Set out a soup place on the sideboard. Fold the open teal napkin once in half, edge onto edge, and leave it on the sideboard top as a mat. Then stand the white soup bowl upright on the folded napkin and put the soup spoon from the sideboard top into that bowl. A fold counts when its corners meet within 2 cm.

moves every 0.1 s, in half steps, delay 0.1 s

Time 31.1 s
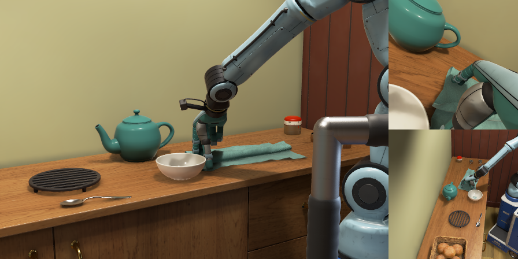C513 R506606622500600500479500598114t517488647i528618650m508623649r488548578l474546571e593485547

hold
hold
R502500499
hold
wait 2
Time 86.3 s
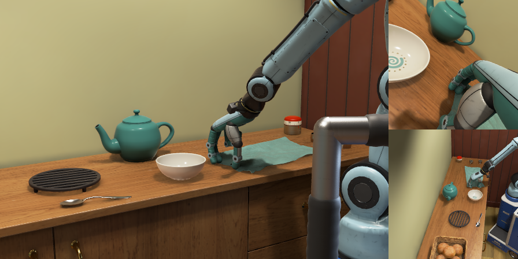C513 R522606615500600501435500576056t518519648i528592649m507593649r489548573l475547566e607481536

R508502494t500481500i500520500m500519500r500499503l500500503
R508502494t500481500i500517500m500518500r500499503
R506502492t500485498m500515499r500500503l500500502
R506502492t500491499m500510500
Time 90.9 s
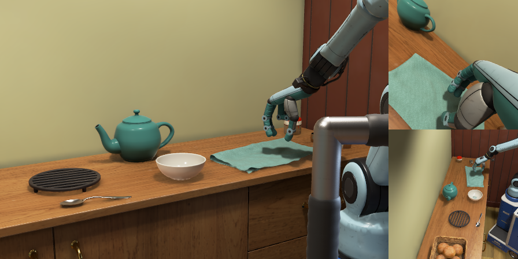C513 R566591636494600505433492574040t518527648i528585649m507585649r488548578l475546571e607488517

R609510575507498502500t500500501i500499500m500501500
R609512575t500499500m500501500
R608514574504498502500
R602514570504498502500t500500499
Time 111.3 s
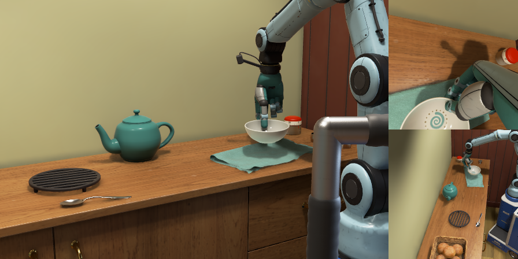C513 R556590658499584445502555584000t518548648i527562650m510563648r488551567l474549560e593485568

R503524503
Rm497485492
Ri496485494m500487494
hold
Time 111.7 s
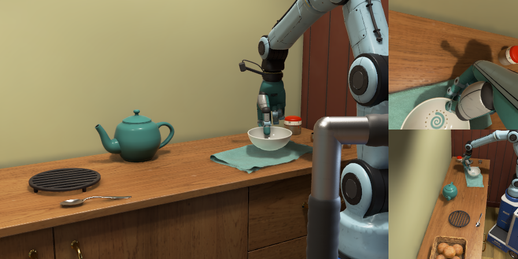C513 R557595659499584445502555584000t518548648i529562650m505562648r488551567l474549560e593486571

hold
R500510500
R500520500m499486492
R500530500
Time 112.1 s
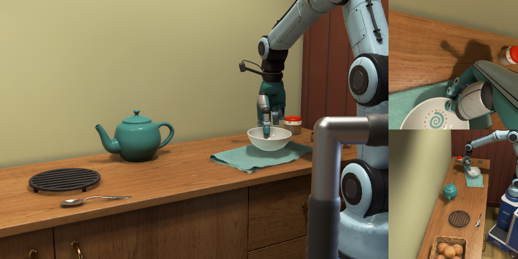C513 R557595659499584446502554584000t519548648i529562650m507563649r488551567l474549560e593486571

R500528500
R500518500
R500508500m497485492
hold
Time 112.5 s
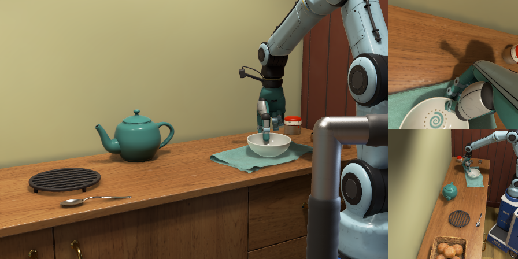C513 R557600659499584446502555584000t519548648i529562650m509563649r488551567l474549560e592487573

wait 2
R500500500t501517493i498493497m498492496
Rt500499500i500499500m500499500
Ri500501500m500501500
hold
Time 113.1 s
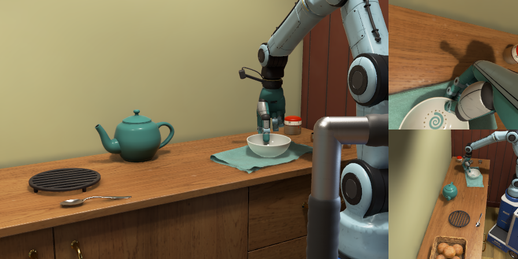C513 R557601659499584445502555584000t519546648i530563650m509563649r488551567l474549560e592487573

Rt500501500i500501500m500501500
Rt500500499i500501500m500501500
Rt500496499i501508500m501505499r500500501l500500501
Rt499491499i499513500m500509499r500500504l500499502
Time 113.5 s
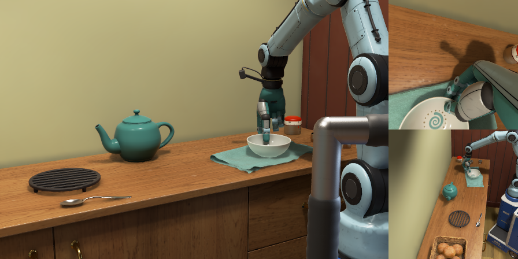C513 R557601659499584445502555584002t519545648i530565650m509565649r488551567l474549560e592487573

Rt499489500i499511499m500511500r500497507l501498506
Rt499491500i498507499m498509500r500499504l501499504
Rt500496501m499505501r500497505l501498506
Rm499501500r500498504l501499505
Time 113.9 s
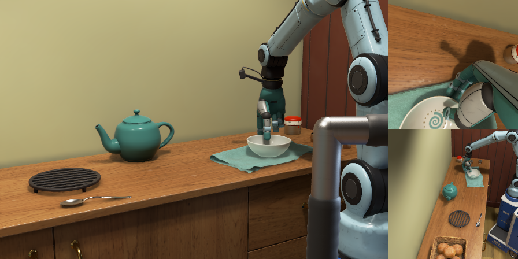C513 R557601659499584445502555584025t518534647i528577649m508577649r488549573l474548566e592487573

Rr500498504l501499503
Rl500500502
Rr500501502l500500501
hold
R501492504
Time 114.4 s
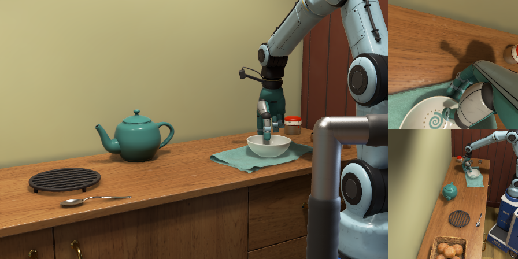C513 R557601659499584445502555584026t518533648i528578649m508578649r488547578l474546570e592487573

R500478513
R501462523
R500448531
R500436531
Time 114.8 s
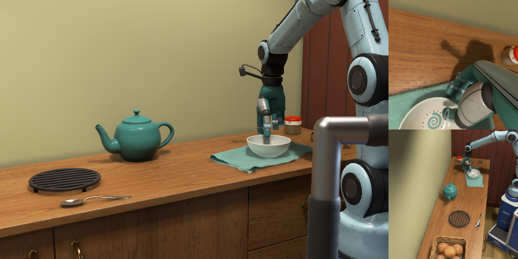C513 R557598661499584445502555584026t518533648i528578649m508578649r488548579l474546571e592487573

R501426528
R501426523
R501436517
R499458511
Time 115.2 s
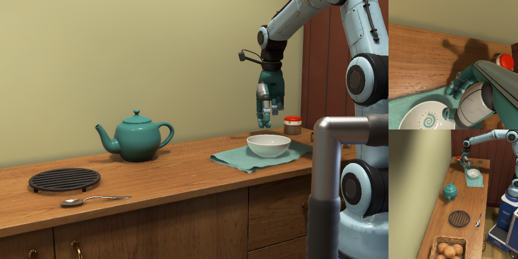C513 R557586666499584446502554584026t518533648i528578649m508578649r488548579l474546571e593486573

R500478506
hold
hold
hold
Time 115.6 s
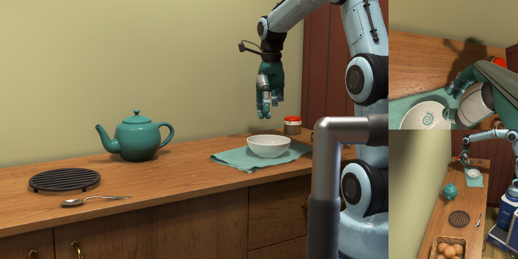C513 R557581668499584445502555584026t518533648i528578649m508578649r488548579l474546571e593486573

hold
Rt500495501i500507502m499496498
Rt499482502i497522503m498482483
Rt500466501i495532502m499473460
Rt500462498i492535497m501480453
Rt500472496i493524495m501493465
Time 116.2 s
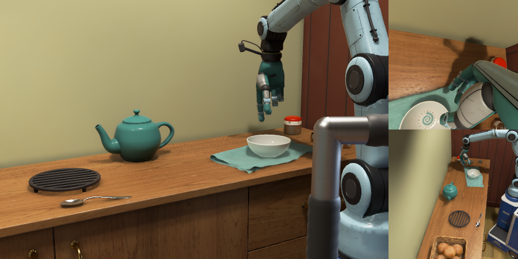C513 R557581667499584445502555584054t518508651i524607652m506553617r488548579l474546571e593486573

Rt500486497i495512496m501500483
hold
Rm500501495
R497498497t500502501i500493502
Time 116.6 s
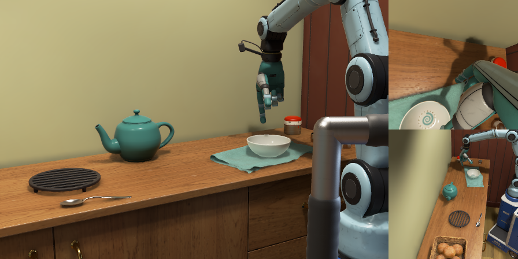C513 R557581667499584445502555584082t518487647i518624648m507550592r488548579l474546571e593486573

R488498486503498500500t500505501i500490501
R474496470t500508501i500488501
R452494447507496502500t500510501i500490500
R434492425510494502500t500510500i500490500
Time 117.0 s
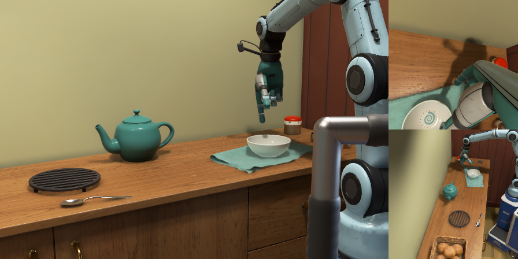C513 R555581665499584446501554584073t518491648i518613649m507551589r488548579l474546571e593485572

R421490410513492502500i500489499
R413488401513492502500t500502498i500489493
R409488399513490502500t500501498i500490487
R407488398513490502500t500505500i501491484
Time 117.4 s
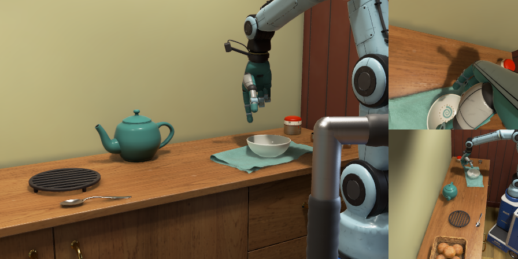C513 R543579652501588452497548588055t518502648i518598647m507551588r488548579l474546571e594483560

R407490398513492502500t500509500i501492488
R409490396511492504500t500509497i501491494
R407492398511492504500t500510490i501491498
R407494398511492504500t500511484i501490500
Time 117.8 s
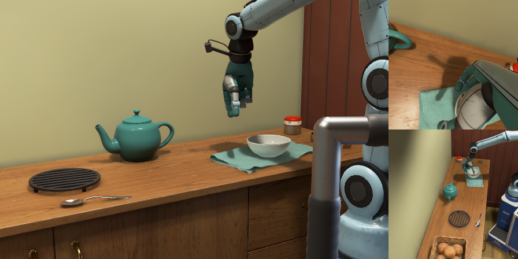C513 R527578635502591459492541591041t518510647i519586630m507551588r488548579l474546571e596482549

R407494398512492505500t501511484i501495500
R407496398512492505500t502510490i501495500
R407498398511490504500t501510496m500501500
R406500399511490504500t501508499
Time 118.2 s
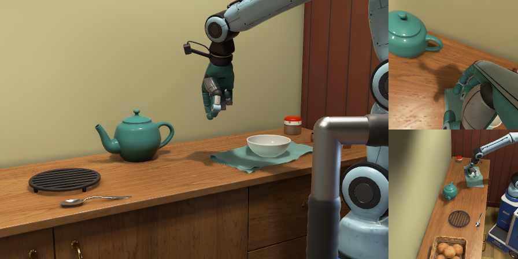C513 R511577618503594466487534593022t519525629i521577630m507551588r488548579l474546571e599481544

R406502399511490504500t501506500
R406502399511492504500
R403504399511492504500t500503500
R403506399511492504500t500503500
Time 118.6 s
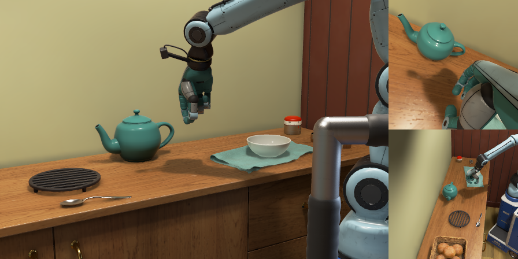C513 R495577601503596474481526595012t521533629i521575630m507552588r488548579l474546571e597482543

R404510400511492504500t500499499i500498499
R406512399511490504500t500502498i500496498m500500498r500500498l500500499
R406512399511490504500t500501500i499500500m500500501r500499500l501500500
R404514400511490504500t500502500i500499500m501500500r500499500
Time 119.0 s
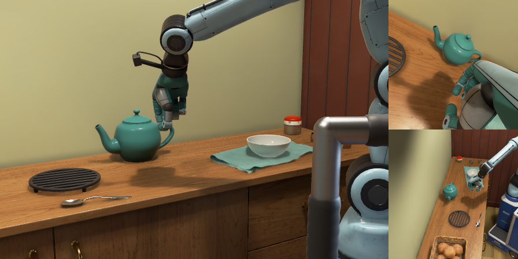C513 R479578584503598481476519595010t521535628i521574629m507552588r488548578l474546571e589483543

R404514400511492504500i500502501m500500501r500500501l500500501
R404516400511492504500
R404516400512492505500
R406518402514490504500
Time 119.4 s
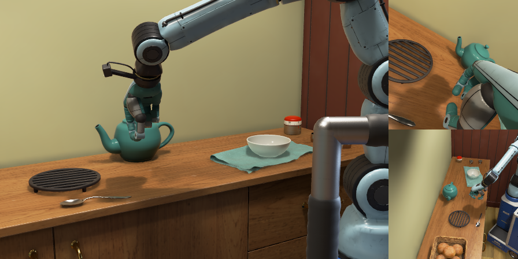C513 R462581567502599489471511595008t521537628i521575630m507552588r488548579l474546571e577485541

R407518401514490504500
R410522404513490502500
R427542421508492503500
R445564442
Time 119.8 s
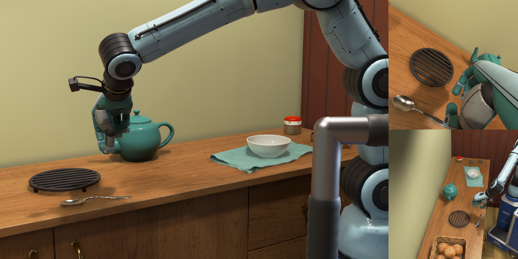C513 R446584551501600498466503594008t521537628i521575630m507552588r488548579l474546571e562489536

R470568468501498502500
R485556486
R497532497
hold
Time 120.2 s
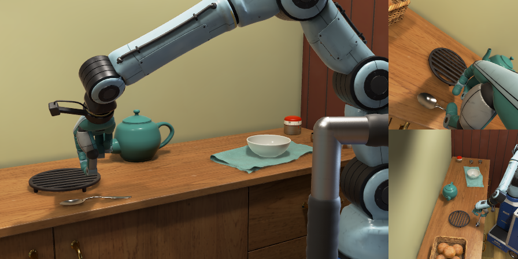C513 R439594543501600500464500593008t521537628i521575630m507552588r488548579l474546571e552494532

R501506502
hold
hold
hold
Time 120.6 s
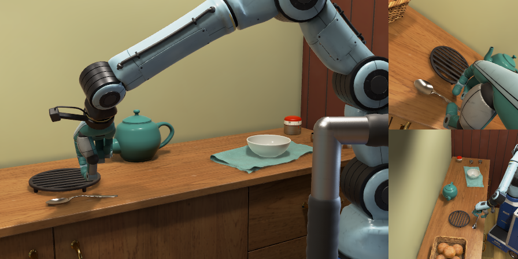C513 R439596543500600500464500593008t521537628i521575630m507552588r488548579l474546571e552495532

hold
R484506503505502503500
R466512506512502505500t500503499i500497498r500500499l501500499
R447520509519504507500t500501500i500498500r499500500l501500500
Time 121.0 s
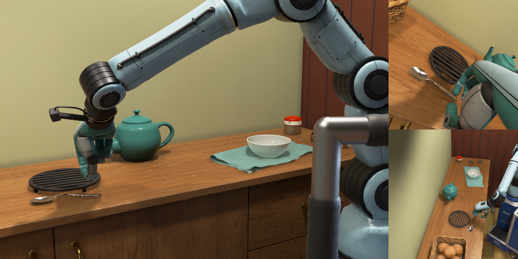C513 R438596544500600500464500593008t521537628i521575630m507552588r488548579l474546571e552495532

R439524512522506507500t500501500i500498500r499500500
R444528511521506509500t501505498i501495498m500500498r500501498l500500498
R455532509516504507500t500499501i500499500m500500501r501500500l500500501
R473538505t500499500i500499500m500500501l500500501
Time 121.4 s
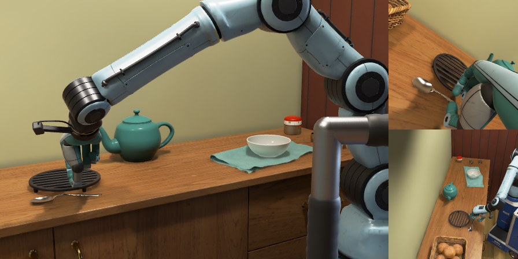C513 R429600546496599512467488594004t521540627i522572629m507552587r488548578l475547570e542501529

R487542503505502503500t499498501i499502501r500500501l500500501
R496540501t500500501
R500534500
R500528500
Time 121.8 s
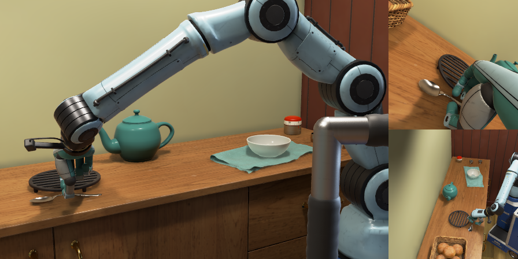C513 R425607547495599516468483593005t521539628i521572629m507551588r488548578l474546571e537505528

R500524500
R502522499i500500502
R502520499
Ri499501504
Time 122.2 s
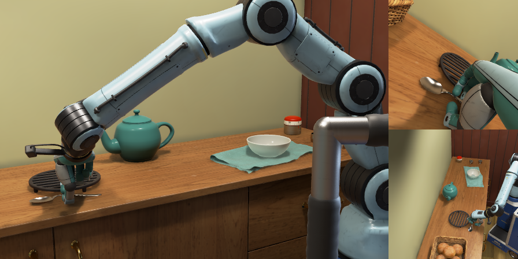C513 R425609547493598517469482593005t521539628i522572627m507552588r488548578l474546571e536506528

hold
Ri499501505
hold
R502514499t500498500i499505506
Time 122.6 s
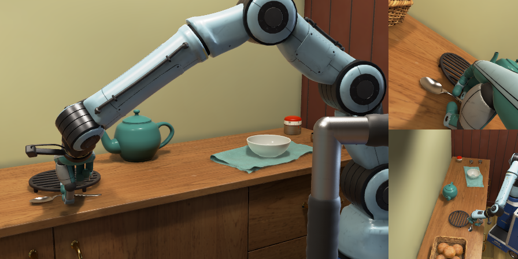C513 R425609547493598517469482593005t521539628i522572627m507552588r488548578l474546571e536506528

R502504499
R502492499i498506506
R500480500i498506505
R496474501i498506503
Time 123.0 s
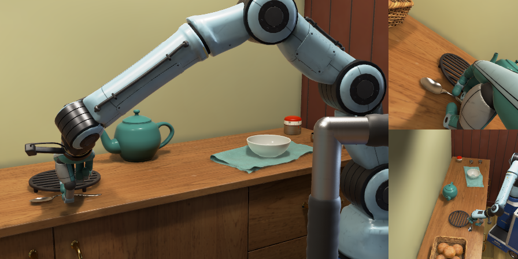C513 R425608547494598517469482593008t521537628i521575632m507552588r488548578l474546571e536505528

R488468505i500500499
R481470506i501497497
R477476507i501497497
R481484506
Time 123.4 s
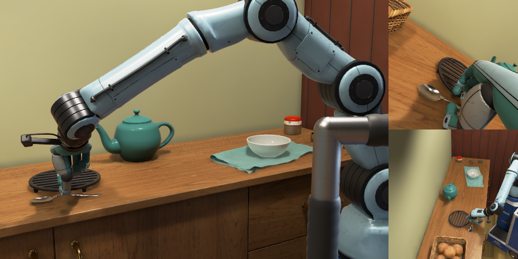C513 R422603548494598516468483593009t521537628i521576631m507552588r488548578l474546571e536505528

Ri500499499
R496496501
hold
hold
R500502500500494500500t500502500i500497500
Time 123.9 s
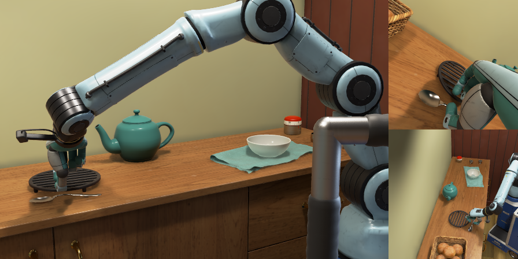C513 R421602548494598516469483593009t521537628i521576630m507552588r488548578l474546571e535505528

R500504500503486500500t500502498i501496498m500500499
R501508502504476502500t500500499i500498500m500501500
R501510502505468503500i500499500e526478509
R503512503505462503500t500504499i500495498m500500498r500500498l501500498
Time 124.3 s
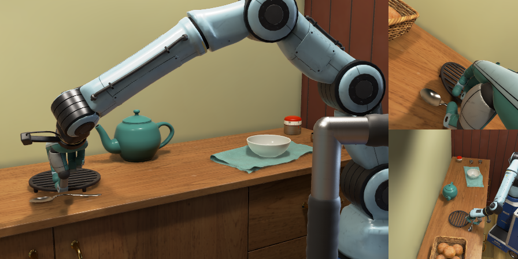C513 R421602549493598517460481590006t521538627i521573630m507552588r488548578l474546571e537504529

R501514502505460503500t500500501i500499500m500500501r500500501l501500500
R503512503503466503500t500501500i500499500m500500501r500500501
R501510502501474502500t500499501i500502501l500500501
R501514502501486502500
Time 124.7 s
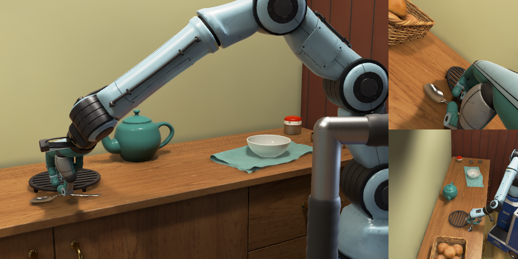C513 R421605549487598518442478579004t521539627i521572629m508552588r488548579l475546571e542501531

R500518500i500501500
R501520502
R500522500
R500522500
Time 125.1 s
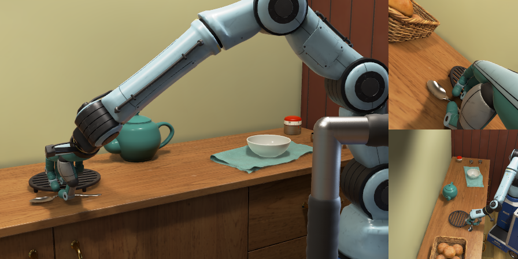C513 R421608549486597518439477576005t521539628i522573630m508552588r488548579l475546571e542501531

R500520500
R500514500
hold
hold
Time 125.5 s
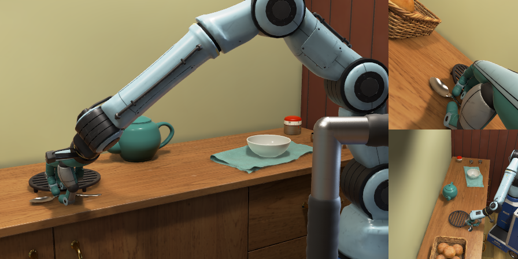C513 R420610549486597518439477576005t521539628i522572629m508552588r488548579l475546571e541502531

hold
R501502502t500502500i500499501
Rt500505500i500496501
hold
Rt500504500i500495500
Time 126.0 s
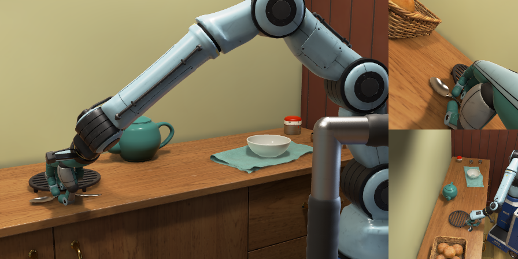C513 R420610549486597518439477576001t521542628i522570630m508552588r488548579l475546571e541502531

Rt500503500i500497500
Rt500499499i500498499
Rt500502498i501497498m500500497r500500497l500500497
Rm500500496r500500496l501500497
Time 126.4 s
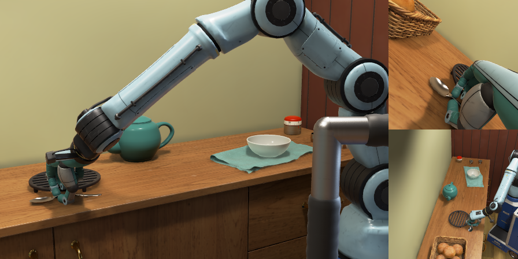C513 R421611549486597518439477576000t521543628i522568630m508552588r488548579l475546571e541502531

Rm500500496l501500497
Rt500501500m500500496r500500497l501501497
Rr500501497
R500498500m500500498l500501498
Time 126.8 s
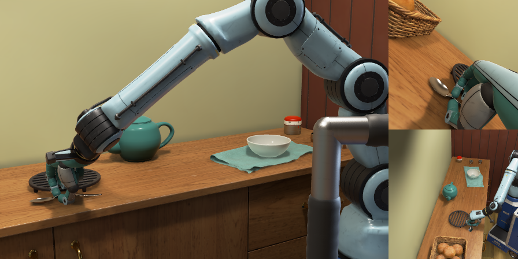C513 R421611549486597518439477576000t521544627i522567630m508552582r489548574l475547567e541502531

R500492500
R500486500
R500480500
R502478499t500502499i500499500
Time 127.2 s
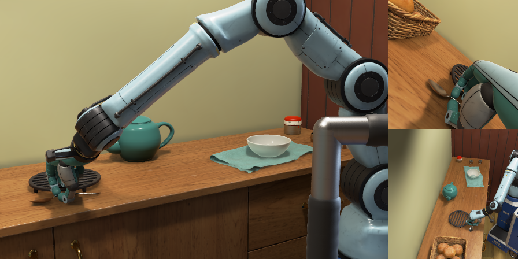C513 R421609549486597518439477576000t521544628i523566629m508552581r489549572l475548565e542502531

R502476499i500499500
R504470499
R507456499t500501500i500499500
R513442500t500500501i500500501m500500507r500499506l500499506
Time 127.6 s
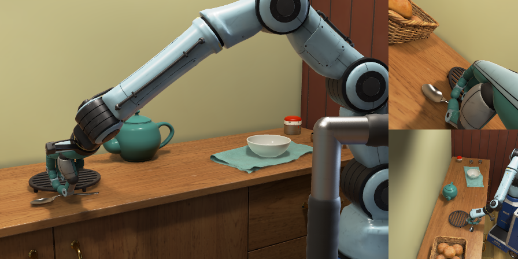C513 R421605549486597518439477576000t521545627i523565629m508552581r489549572l475548565e543500532

R516428500t500503501i500497501
R516424500t500504501i500496501l500499504
R513434500t500504500i500497500
R510450499t500501499i500498498
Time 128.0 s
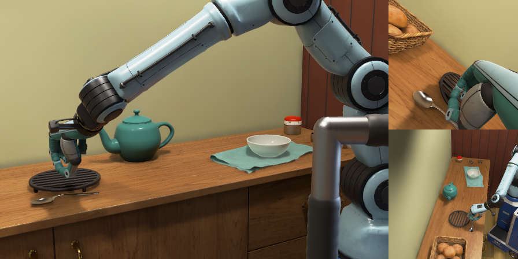C513 R423593549486597518439477576000t521548628i522563631m508552588r489548578l475547571e549496532

R506470500t500502499i501496498m500500498r499501498l500500498
Rm500500496r500500497l501500497
Rr500500496
Rm500500496r500500497l501501497
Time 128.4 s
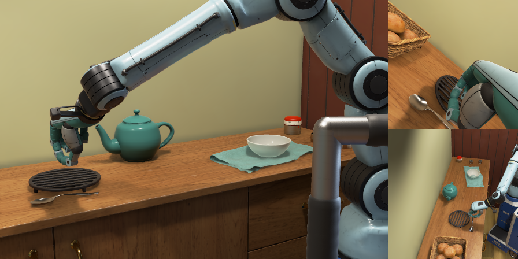C513 R424588549486597518439477576000t521548628i523562630m508552585r488548576l475547569e552494533

R499506498499498498500t500502499i500499499m500500498
R494520500495496497500t500498499i499503499m500500501r500500501l500500501
R489534499491494492500t500494500i499508499m500500503r500500502
R486546499488492489500t500492501i499509500r500500502
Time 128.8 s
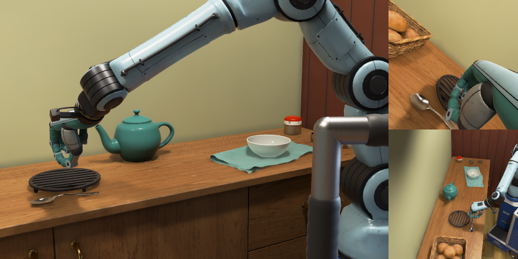C513 R424590549487598516438479576000t521547628i522564630m508552584r488548575l475547568e552494533

R485550497487490488500t500494500m499500503r500500503l500500502
R485552497487490488500t500497500l500500502
R485548497485492489500m500500502r500500502l500500502
R487540498487492490500m500500502
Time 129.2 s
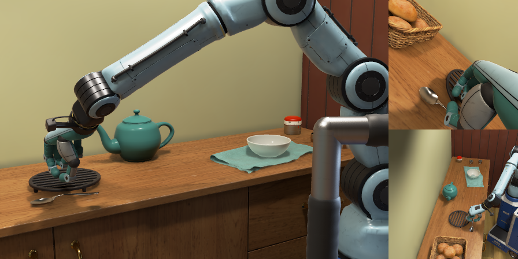C513 R422599548494599508433490573004t521540628i522572630m507552587r488548578l475547570e547497534

R490534498491494492500m500500501
R494528500
R497526500
R500524500
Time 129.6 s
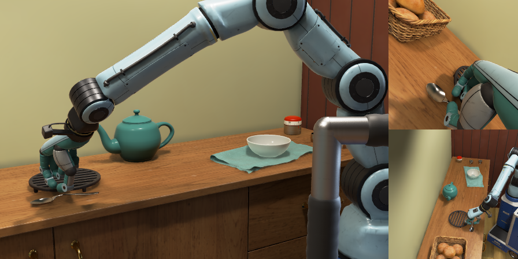C513 R420605548498600503430496571004t520539628i522572630m507552588r488548578l474547571e543499535

R500522500
R500522500
R500522500
R500522500
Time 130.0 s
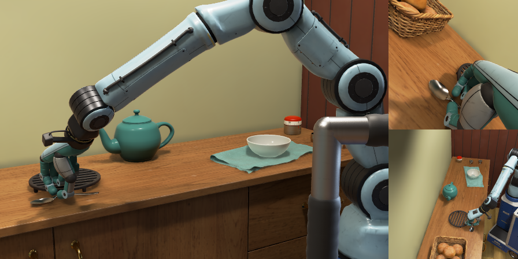C513 R420609548498600503430497571004t520539628i522572630m507552588r488548578l474547571e541500535

R500518500
hold
hold
hold
